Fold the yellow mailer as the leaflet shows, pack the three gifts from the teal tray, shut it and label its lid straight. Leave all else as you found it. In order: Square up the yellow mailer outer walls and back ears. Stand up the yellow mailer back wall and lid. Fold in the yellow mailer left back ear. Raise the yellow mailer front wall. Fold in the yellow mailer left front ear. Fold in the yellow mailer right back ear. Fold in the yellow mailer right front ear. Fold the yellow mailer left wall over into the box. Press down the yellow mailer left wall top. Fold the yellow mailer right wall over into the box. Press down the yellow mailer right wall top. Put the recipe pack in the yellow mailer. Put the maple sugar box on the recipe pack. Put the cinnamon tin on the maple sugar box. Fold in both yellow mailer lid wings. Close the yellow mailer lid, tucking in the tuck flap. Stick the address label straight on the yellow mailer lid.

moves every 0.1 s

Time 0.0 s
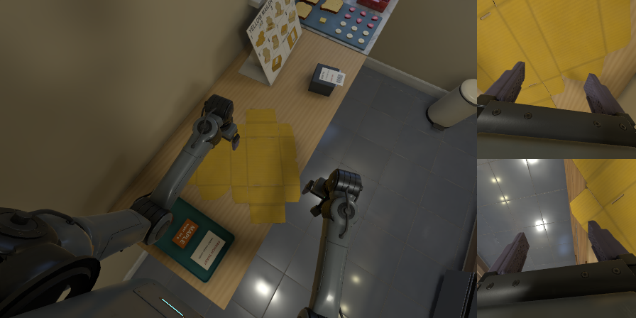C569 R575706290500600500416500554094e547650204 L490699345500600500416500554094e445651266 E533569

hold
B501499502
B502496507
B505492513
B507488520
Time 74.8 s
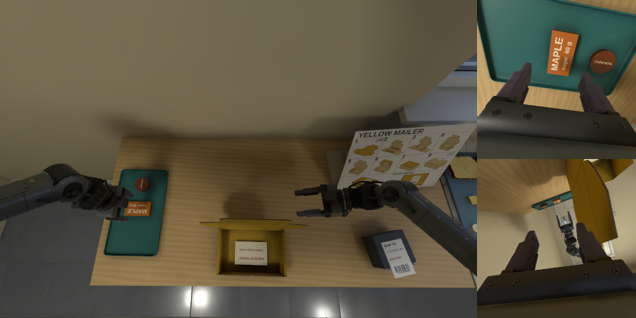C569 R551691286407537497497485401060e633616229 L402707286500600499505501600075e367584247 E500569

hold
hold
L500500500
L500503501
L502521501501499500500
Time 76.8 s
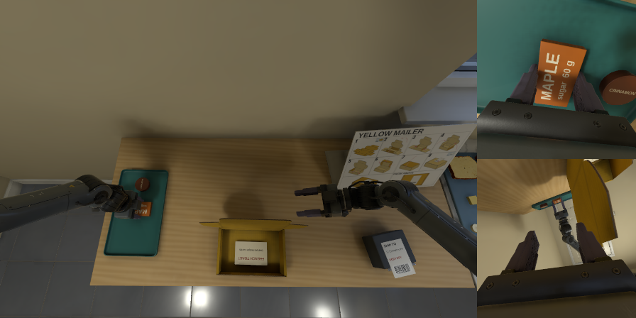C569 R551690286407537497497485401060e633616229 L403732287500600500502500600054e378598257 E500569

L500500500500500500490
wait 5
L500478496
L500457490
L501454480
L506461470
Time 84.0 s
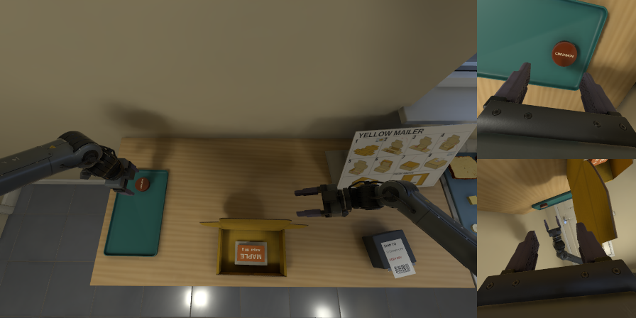C569 R551690286407537497497485401060e633616229 L405706308500600500503500600078e378585263 E500569

L495501508
hold
hold
L502522500e509511506
L503544500e519525511
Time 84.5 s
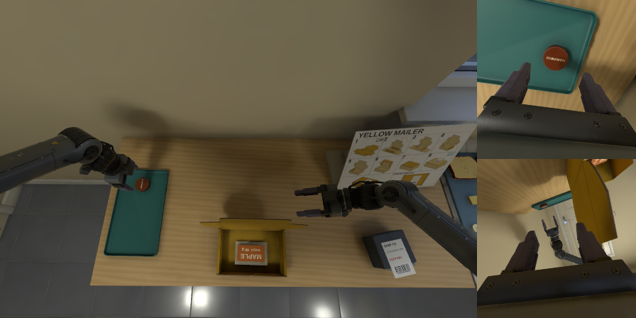C569 R551690286407537497497485401060e633616229 L402708313500600500503500600078e381587265 E500569

L504553499e525533512
L502548500
L501534500
L500518499
L499506501
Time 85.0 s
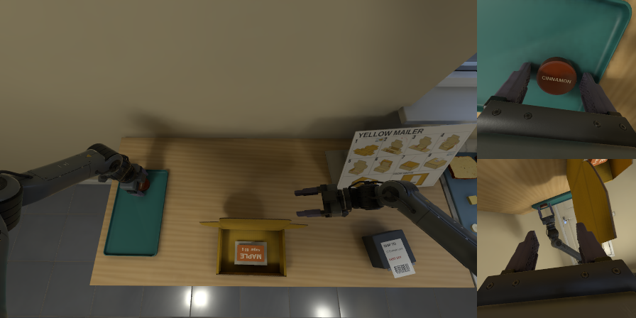C569 R551690285407537497497485401060e633616229 L403732312500600500503500600078e392602269 E500569

hold
L500500500
L500500500500500500460
L500500500500500500460
L500500500500500500460
hold
L500500500500500500460
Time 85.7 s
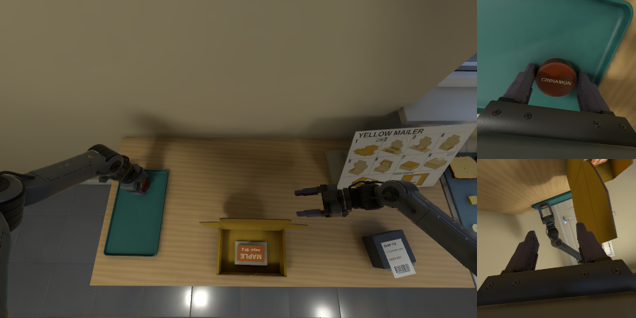C569 R551690286407537497497485401060e633616229 L403732312500600500503500600058e392602269 E500569

L500500500500500500460
L500500500500500500490
L500500500500500500490
L500500500500500500490
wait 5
L500480494
L500461486
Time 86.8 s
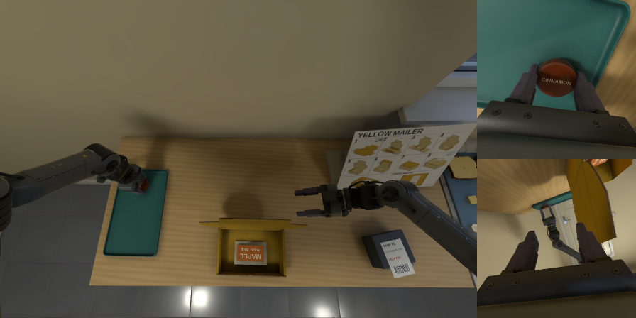C569 R552690285407538497497485401060e633616229 L403729311500600500503500600055e389600268 E500569

L499458477
L503466467e470471479
L507473460e473477476
L508477457
L510482455
